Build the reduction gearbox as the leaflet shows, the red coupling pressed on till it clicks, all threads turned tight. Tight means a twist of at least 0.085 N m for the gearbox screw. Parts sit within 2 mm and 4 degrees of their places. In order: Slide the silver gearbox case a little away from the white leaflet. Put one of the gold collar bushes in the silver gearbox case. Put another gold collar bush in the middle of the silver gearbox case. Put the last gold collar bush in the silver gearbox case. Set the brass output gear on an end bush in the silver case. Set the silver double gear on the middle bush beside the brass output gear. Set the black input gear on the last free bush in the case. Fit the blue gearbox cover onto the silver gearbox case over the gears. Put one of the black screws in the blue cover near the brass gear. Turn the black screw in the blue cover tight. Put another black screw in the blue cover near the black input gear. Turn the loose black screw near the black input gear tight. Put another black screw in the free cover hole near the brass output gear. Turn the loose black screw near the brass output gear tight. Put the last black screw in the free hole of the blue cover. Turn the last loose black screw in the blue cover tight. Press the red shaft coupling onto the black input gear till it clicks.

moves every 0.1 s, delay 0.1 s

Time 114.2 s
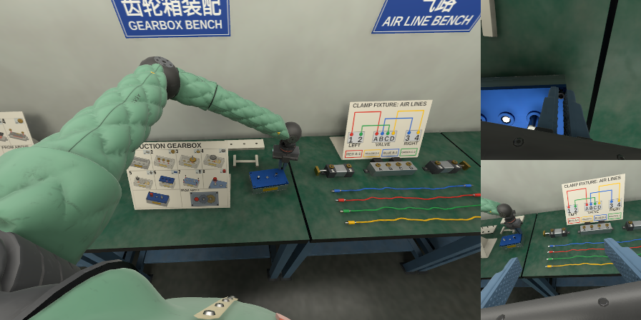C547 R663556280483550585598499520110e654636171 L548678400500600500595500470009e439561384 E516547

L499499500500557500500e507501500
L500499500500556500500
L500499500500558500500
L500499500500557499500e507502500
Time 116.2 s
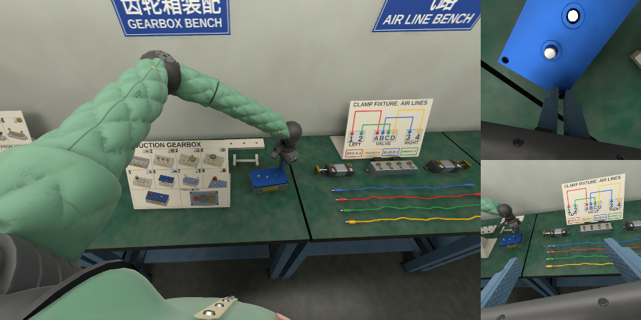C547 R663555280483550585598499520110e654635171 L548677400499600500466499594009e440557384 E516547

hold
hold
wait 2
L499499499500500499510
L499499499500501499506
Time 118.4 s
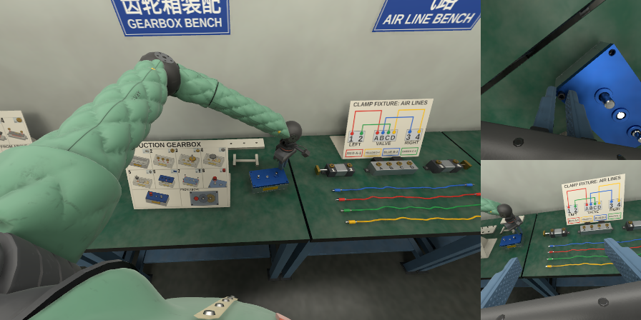C547 R663555280483550585598499520110e654635171 L549677401500600500436500424015e440558384 E516547

L498498499500444499500
L498499499500442499500e505506500
L499499499500442500500
L500498499500444500500
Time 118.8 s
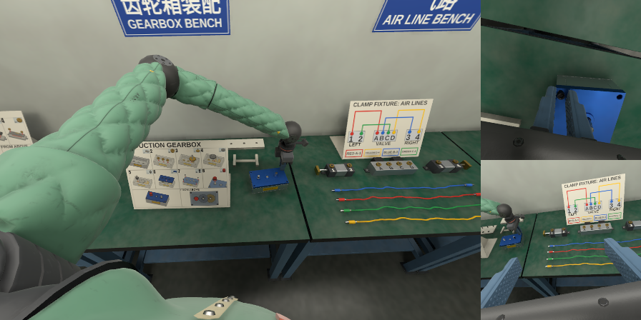C547 R663555280483550585598499520110e655635171 L549677400500600500523500403015e439559384 E516547

L499498500500444500500
L498499500501444500500e506503500
L498499499501444500500
L499498499500444500500
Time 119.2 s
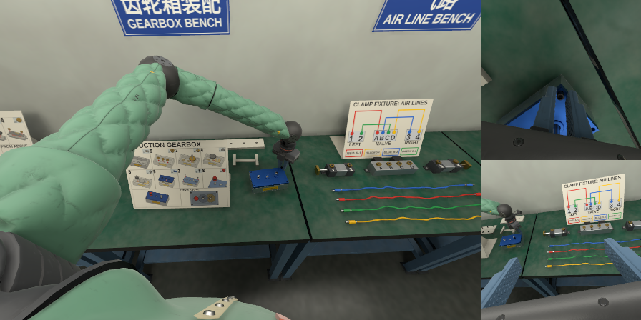C547 R663554280483550585598499520110e655635172 L548676400500600500581500441015e439560384 E516547

L499498499500444500500
L499498500500443500500e504507499
L499499499500444500500
L499499499500443500500e506504500
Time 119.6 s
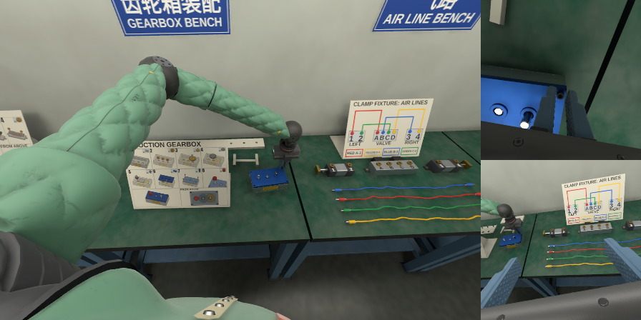C547 R663555280483550585598499520110e654635171 L548677400500600500596500528015e438562384 E516547

L498500498501444500500
L499498500501443500500
L499497500500443499500
L498499499500457499500
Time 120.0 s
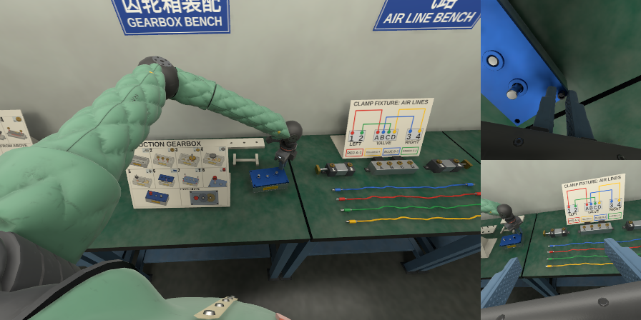C547 R663554280483550585598499520110e655634172 L549676400500600500546500589015e437562384 E516547

L498498499500479500500
hold
hold
L499499499500500500485
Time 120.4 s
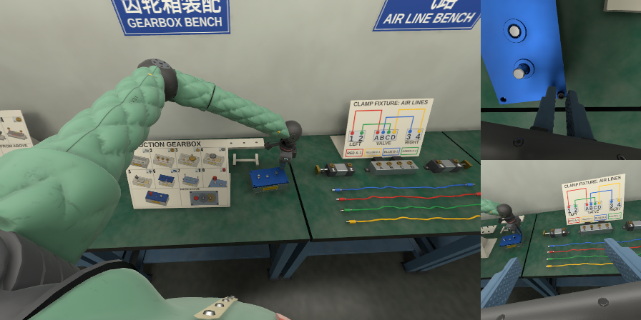C547 R663554280483550585598499520110e655634172 L549676400500600500519500598015e437562384 E516547

hold
hold
hold
hold
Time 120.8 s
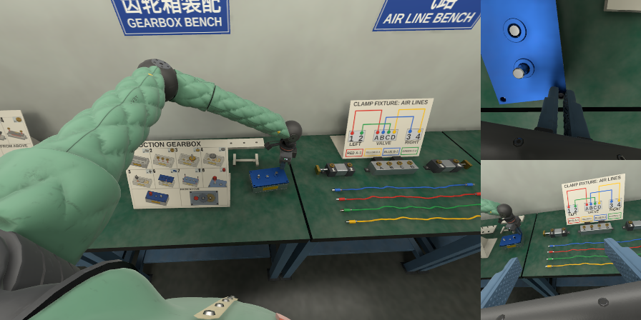C547 R663554280483550585598499520110e655634172 L548676400500600500519500598009e437562384 E516547

L499499499500514500500e509499500
L499499499500536500500
L499499499500551500500
L499499500500556500500
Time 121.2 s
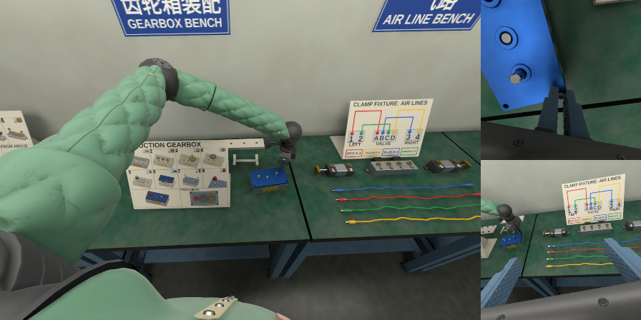C547 R663555280483550585598499520110e654635172 L549677400500600500550500587009e438562384 E516547

L499499500500556500500e507501500
L499499500500557500500
L499499500500557500500
L499499500500556500500e507501500
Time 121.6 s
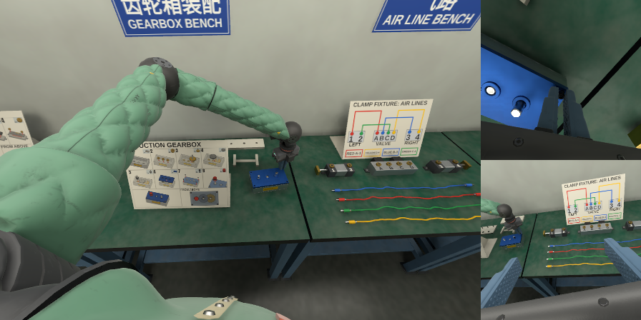C547 R663555280483550585598499520110e654635172 L549677400500600500597500524009e438561384 E516547

L499499500500557500500
L499499500500557500500
L499499500500557500500
L500499500500557500500e508501500
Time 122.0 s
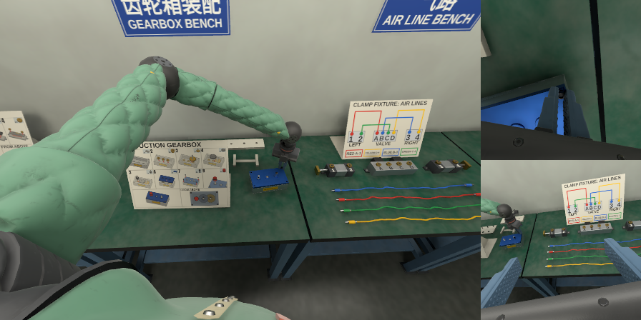C547 R663555280483550585598499520110e654635172 L548677400500600500589500454009e438561384 E516547

L500499500500557500500
L500499500500556500500
L500499500500558500500e507502500
L500499499500557499500
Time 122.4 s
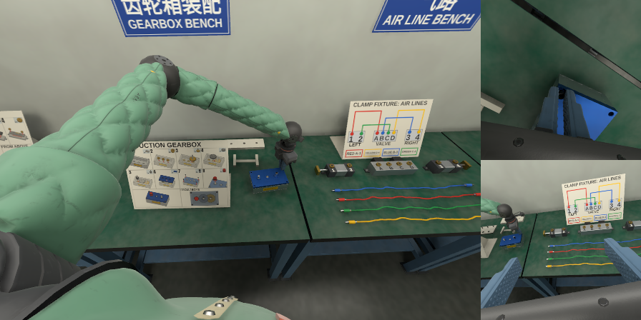C547 R663555280483550585598499520110e655635172 L548677401499600500517500401009e439559384 E516547

L500499499500556499500
L500499499500557500500e507502500
L500499499500556500500
L500499499500557500500
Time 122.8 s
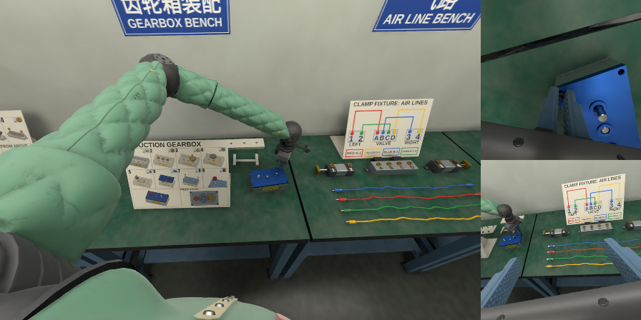C547 R663554280483550585598499520110e655635172 L548676400499600501440500420009e440558384 E516547

L500499499499557500500e507503500
Re499498499 L500499499499558500500
L500499499500557500500
L499499499500557500500
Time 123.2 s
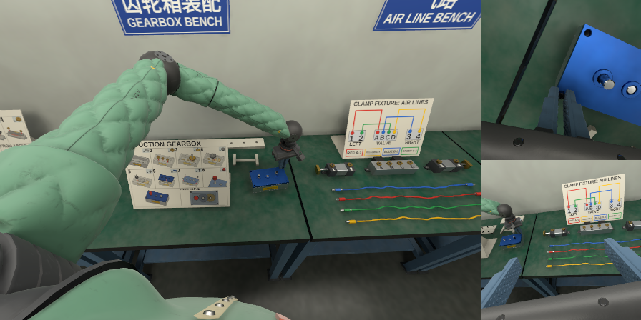C547 R663554280483550585598499520110e655635171 L548677401499600500401499489009e440557384 E516547

L499499499499556500500
L499499499499557500500
L499499499500557500500e508501500
L499499499500557500500
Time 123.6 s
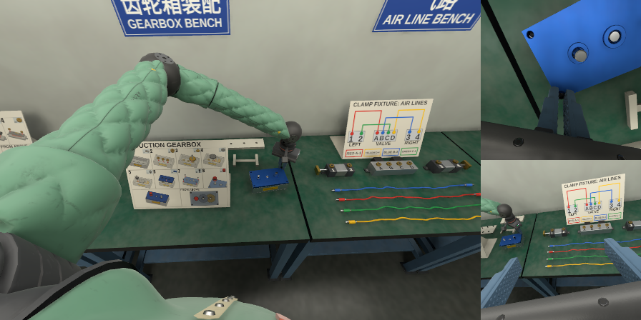C547 R663555280483550585598499520110e654635171 L548677401499600500417500556009e440558384 E516547

L499499499500553500500
L499499499500534500500
L499499499500514500500
hold
